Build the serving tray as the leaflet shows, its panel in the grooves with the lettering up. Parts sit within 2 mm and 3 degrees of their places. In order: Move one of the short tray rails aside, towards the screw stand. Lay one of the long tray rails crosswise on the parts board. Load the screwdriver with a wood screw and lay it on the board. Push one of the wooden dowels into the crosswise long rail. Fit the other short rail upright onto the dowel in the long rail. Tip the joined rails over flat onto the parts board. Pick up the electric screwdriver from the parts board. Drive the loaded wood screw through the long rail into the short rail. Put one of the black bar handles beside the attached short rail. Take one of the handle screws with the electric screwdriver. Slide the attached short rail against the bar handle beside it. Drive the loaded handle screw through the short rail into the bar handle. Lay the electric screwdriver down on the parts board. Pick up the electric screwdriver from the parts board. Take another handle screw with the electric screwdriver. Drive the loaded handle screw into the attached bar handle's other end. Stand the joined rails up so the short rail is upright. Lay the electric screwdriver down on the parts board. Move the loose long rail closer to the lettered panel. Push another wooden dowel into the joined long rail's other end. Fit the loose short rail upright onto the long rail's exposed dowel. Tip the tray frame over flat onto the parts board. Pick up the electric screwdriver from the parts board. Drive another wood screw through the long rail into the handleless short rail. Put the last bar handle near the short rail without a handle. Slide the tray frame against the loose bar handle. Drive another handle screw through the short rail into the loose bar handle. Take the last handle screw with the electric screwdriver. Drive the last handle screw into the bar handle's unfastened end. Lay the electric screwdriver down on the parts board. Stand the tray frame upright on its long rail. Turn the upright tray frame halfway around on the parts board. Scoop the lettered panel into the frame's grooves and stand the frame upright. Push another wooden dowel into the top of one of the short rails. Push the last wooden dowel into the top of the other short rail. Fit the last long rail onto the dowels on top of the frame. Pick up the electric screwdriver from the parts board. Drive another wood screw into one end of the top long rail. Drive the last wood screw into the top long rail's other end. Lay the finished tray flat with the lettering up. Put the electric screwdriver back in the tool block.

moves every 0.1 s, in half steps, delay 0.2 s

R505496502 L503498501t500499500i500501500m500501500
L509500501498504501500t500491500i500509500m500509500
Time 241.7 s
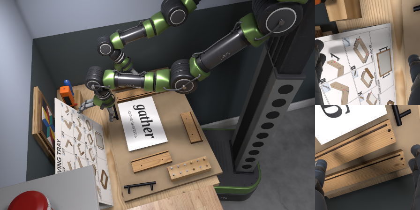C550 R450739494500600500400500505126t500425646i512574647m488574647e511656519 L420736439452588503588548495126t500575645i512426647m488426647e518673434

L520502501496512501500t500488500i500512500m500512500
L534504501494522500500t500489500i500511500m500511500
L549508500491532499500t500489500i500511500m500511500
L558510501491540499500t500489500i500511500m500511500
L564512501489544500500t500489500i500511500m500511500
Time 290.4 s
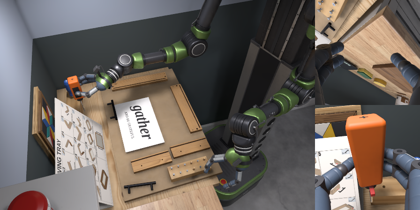C550 R411707450405518475474498597035t500475644i512527646m488527646e539695512 L546734361443579476572533439073t500546645i512456646m488455647e633697437

R625488445500470500500
R627488444501468502500
R627490444499468503500
R627492444498470501500
R627494444498470501500
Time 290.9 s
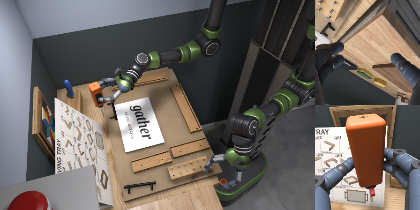C550 R437705439412518455454498589035t500475644i512527646m488527646e554698517 L546734361443579476572533439073t500546645i512456646m488455647e633697436

R627496444500470500500
R627498444500470500500
R627500444498470501500
R625500447498470501500
R625502447498468501500t500535483
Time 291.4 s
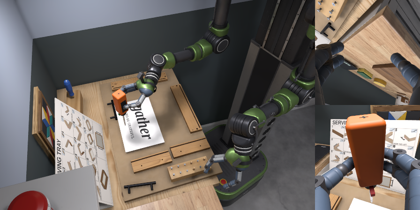C550 R463705427423518438437498578035t500475644i512527646m488527646e565698523 L546734361443579476572533439073t500546645i512456646m488455647e633697436

R625502447500468500500
R625504445500468500500
R625504445500470500500
R625506445498470501500
R625508445498470501500
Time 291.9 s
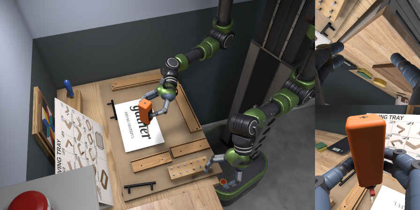C550 R488706415438518424422498563035t500475644i512527646m488527646e570697529 L546734361443579476572533439073t500546645i512456646m488455647e633697436

R624508443498468501500
R622508444500468500500
R622508444500468500500
R622510444500468500500
R620510444500470500500
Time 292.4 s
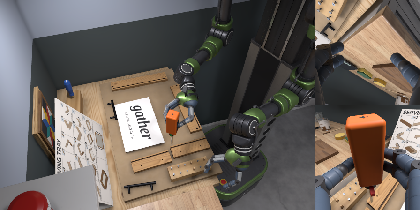C550 R511708404454518413411498546035t500475644i512527646m488527646e569697532 L546734361443579476572533439073t500546645i512456646m488455647e633697436

R610514450500472500500
R593520458500476500500
R563532473
R533536486
R512530498499496498500
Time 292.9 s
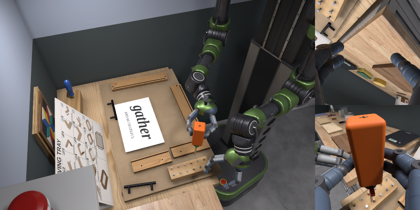C550 R533712394470518406405498530035t500475644i512527646m488527646e566697531 L546734360443579476572533439073t500546645i512456646m488455647e633697436

hold
hold
hold
hold
hold
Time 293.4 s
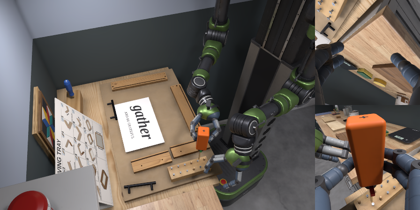C550 R534716393472518406404499528035t500475644i512527646m488527646e565698530 L546734360443579476572533439073t500546645i512456646m488455647e633697436

hold
R501498504
hold
R501498504
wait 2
R499504503
R497508503t500534484i500467486
R497512503
R499510503
hold
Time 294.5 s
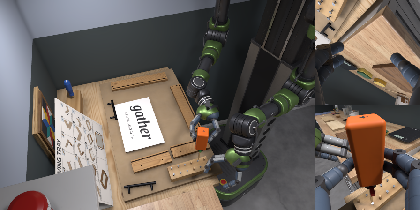C550 R534717393472518406404499528035t500475644i512527646m488527646e565698530 L546734360443579476572533439073t500546645i512456646m488455647e633697436

hold
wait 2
R501500504
R501502504
R501504502
R501504502
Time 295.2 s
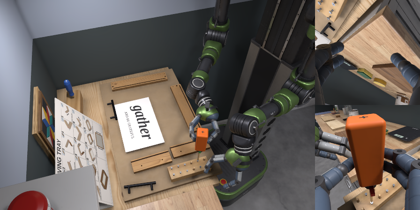C550 R533719394472518406404499528035t500475644i512527646m488527646e565698530 L546734360443579476572533439073t500546645i512456646m488455647e633697436

R501506502
R501504504
hold
hold
hold
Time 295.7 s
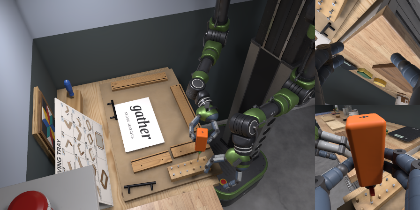C550 R533719394472517406404499528035t500475644i512527646m488527646e565698530 L546734361443579476572533439073t500546645i512456646m488455647e633697436

R503502501
hold
R503500501
hold
R501502502
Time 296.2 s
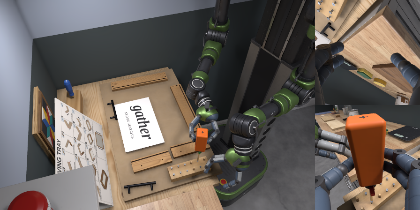C550 R533719394472518406404499528035t500475644i512527646m488527646e565698530 L546734361443579476572533439073t500546645i512456646m488455647e633697436

hold
hold
hold
hold
R503490501
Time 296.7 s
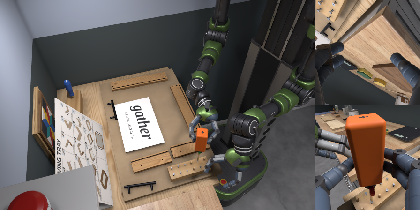C550 R533720394472518406404499528035t500475644i512527646m488527646e565698530 L546734361443579476572533439073t500546645i512456646m488455647e633697436

R503478501
R503464501
R501454502
R501450504
R501446504
